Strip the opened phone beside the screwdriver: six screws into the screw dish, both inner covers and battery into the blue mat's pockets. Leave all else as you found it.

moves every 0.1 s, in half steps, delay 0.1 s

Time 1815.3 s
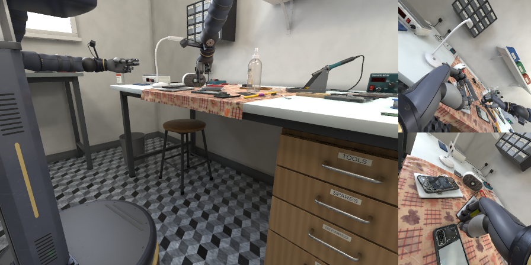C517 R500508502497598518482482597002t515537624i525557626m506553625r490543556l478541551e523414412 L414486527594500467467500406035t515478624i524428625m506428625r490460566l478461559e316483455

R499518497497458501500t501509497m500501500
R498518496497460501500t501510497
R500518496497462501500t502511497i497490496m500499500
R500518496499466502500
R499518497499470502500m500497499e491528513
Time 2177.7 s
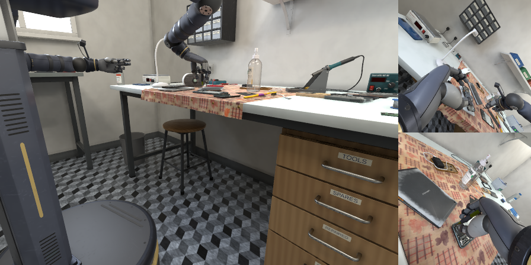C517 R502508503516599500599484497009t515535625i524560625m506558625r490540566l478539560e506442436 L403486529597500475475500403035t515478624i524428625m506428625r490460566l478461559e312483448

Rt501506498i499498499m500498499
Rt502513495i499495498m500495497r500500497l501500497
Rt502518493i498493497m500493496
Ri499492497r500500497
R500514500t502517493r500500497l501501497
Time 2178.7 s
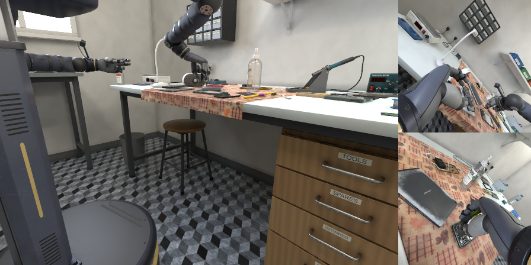C517 R502508503516599500599484501003t514538624i523558625m506554624r490540560l479540554e506442435 L403486529597500475475500403035t515478624i524428625m506428625r490460566l478461559e312483448

R502516497499476502500
R502516497497474501500
R502516497497468501500m500495498r500501499l500501499
R502516497500464500500e525486473
R503516495499462502500m500498499
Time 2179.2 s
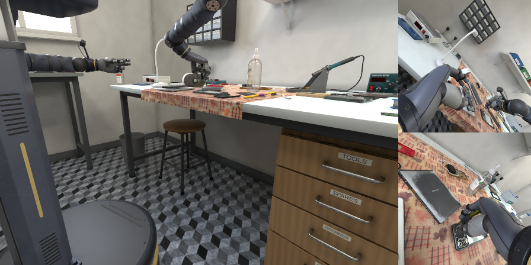C517 R502508503516599504596484524001t514538624i524557625m505552623r490541557l479540552e511440430 L403486529597500475475500403035t515478624i524428625m506428625r490460566l478461559e312483448

R503516495499460502500
R502516497499460502500
R502516497499460502500t504517494i497492497r499501499l500501499
R502516497499460502500e522484469
R502516497499460502500
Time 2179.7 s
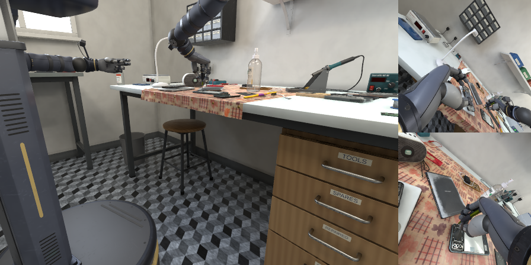C517 R502508502514599509581483557002t514538624i524557625m505553624r490542556l478541551e519436421 L403486529597500475475500403035t515478624i524428625m506428625r490460566l478461559e312483448

R504516498497460501500
R504516498498460499500t504515494m501499499
R505516496500460500500
R505516496499460502500m501499500
R504516498499460502500t503516494i499490496m500499500e512482477
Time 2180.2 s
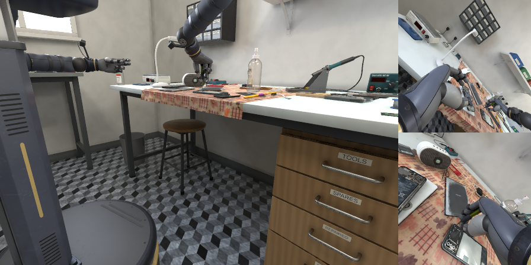C517 R502508502510599514554483582002t514538624i523558625m506553623r490543556l478542550e524431412 L403486529597500475475500403035t515478624i524428625m506428625r490460566l478461559e312483448

R504516498499460502500t503517494m500498500
R503516499499462502500
R503516499499464502500
R503516499499466502500t504516494m500499499
R503516499497470501500t504514495i498492497
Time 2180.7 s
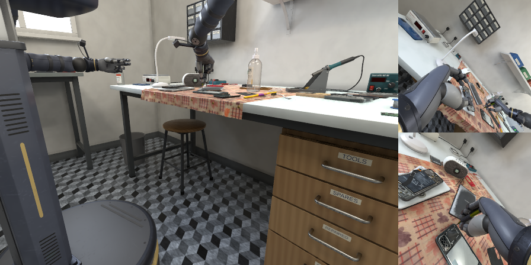C517 R503508502504599516521483596002t514538624i524557625m506553624r490543556l478542550e527425407 L403486529597500475475500403035t515478624i524428625m506428625r490460566l478461559e312483448

R503516499497476501500m500500499
R501516498499478502500m500500501
R501516498500482500500
R501516498500488500500t504515494i497491497m500499500
R501516498499494502500
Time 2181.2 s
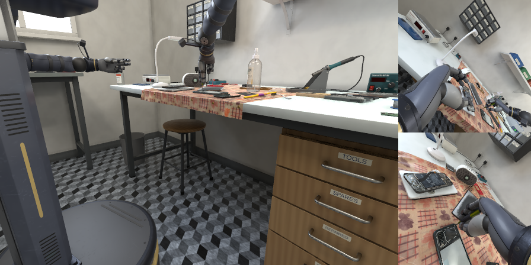C517 R503508502501599517499483599002t514538624i524557625m506553624r490543556l478542550e527420408 L403486529597500475475500403035t515478624i524428625m506428625r490460566l478461559e312483448

Rt504514495i498492497
R502516501
hold
hold
R500514500t503510496i498494497m500501500
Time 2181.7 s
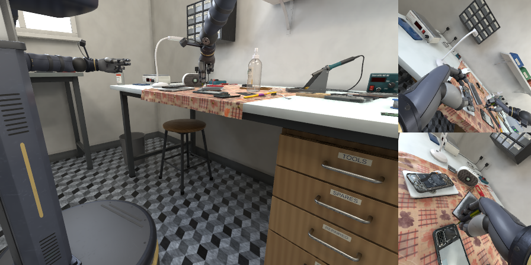C517 R503508502500599517496483598002t514538624i524558625m506553624r490543556l478542550e527420408 L403486529597500475475500403035t515478624i524428625m506428625r490460566l478461559e312483448

R500512500497502501500t501504499i499498499m500501500
R497512501497518501500t500499500i500501500
R497512501497540501500t500498500i500502500m500502500e497538493
R497512498499562502500t500497500i500503500m500504500e492548502
R496514500500576500500t501496500i500504500m500505500e483552522
R494514501498584499500t501492500i500507500m500511501r500498504l500498504e474550545
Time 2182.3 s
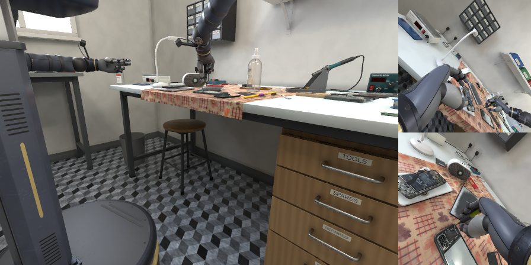C517 R503508502503599516524484596007t514535624i524560625m506555624r490543556l478542550e527425408 L403486529597500475475500403035t515478624i524428625m506428625r490460566l478461559e312483448

R496512500497586501500t501494500i500504500r500499504l500499503e467544559
R496512500497586501500r500498507l501498506e458542568
R497514501498586499500l501499502e449546572
R496514502498586499500m501500500r500500504l500500502e442544572
R496512502497582501500r500500502l500500502e440538568
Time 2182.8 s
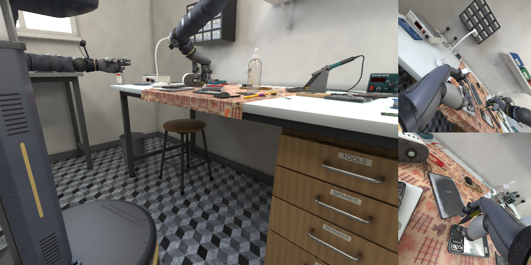C517 R502508503513599509585484550022t515528624i524565625m506566625r490540562l478540556e517436423 L403486529597500476476500403035t515478624i524428625m506428625r490460566l478461559e312483448

R496512502497568501500r500500502e447526556
R497512501497552501500r500500502
R498512499497530501500r500500502l501500502
hold
hold
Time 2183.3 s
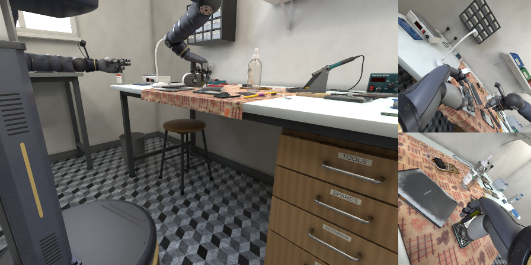C517 R502508503516599500599484498022t515528624i524565625m507566625r490541566l478540558e506442436 L403486529597500475475500403035t515478624i524428625m506428625r490460566l478461559e312483448

hold
hold
Rl500499500
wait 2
R502512497
Rt500503500i500497500m500497500
Rt500504500m500496500
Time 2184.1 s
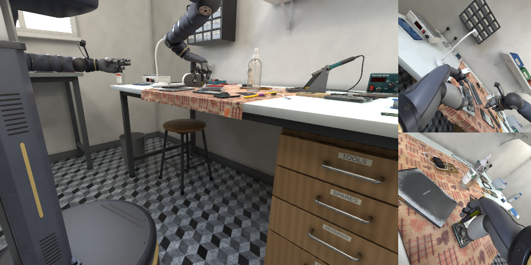C517 R502508503516599500599484497022t515528624i524565625m507566625r490540566l478539559e506442436 L403486529597500475475500403035t515478624i524428625m506428625r490460566l478461559e312483448

Ri500496500m500496500
Rt500504500i500496500m500496500
Rt500503500m500496500
Rt500503500i500496500m500496500
Rt500503500i500496500m500496500
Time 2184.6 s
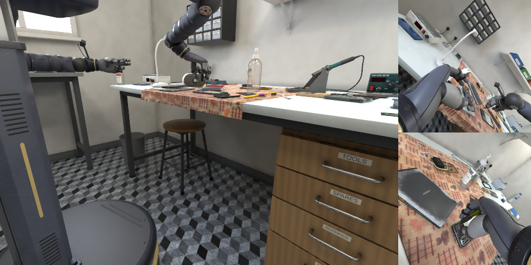C517 R502508503516599500599484497011t515533624i524560625m507560625r490540566l478539559e506442436 L403486529597500475475500403035t515478624i524428625m506428625r490460566l478461559e312483448

Rt500503500i500496500
Rt500501500i499499500m500499500
Rt501508497i499497498m499497498r500500498l501501499
Rt502515494i498493497m499493496r500500497l501500497
Rt502517493i498491496m499492496l501501497
R501512498i498490497r500500497
